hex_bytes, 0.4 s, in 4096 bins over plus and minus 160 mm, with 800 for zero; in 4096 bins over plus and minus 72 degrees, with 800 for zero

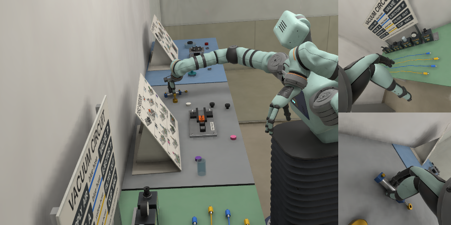R -45 908 2141, 0 100 0, -32 0 95, 16, tips 13 24 105, 20 52 105, 5 52 106. L 276 582 1095, 0 100 0, 73 0 69, 81, tips 13 10 103, 18 -89 104, 3 -90 105. Base. Camera 922, -3 43 90, 100 7 0

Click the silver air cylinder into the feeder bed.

800800800800800800FEE80D8D77BB7F57CF7E58017A77DB800800800800800800000800800800800800800800800800800800800
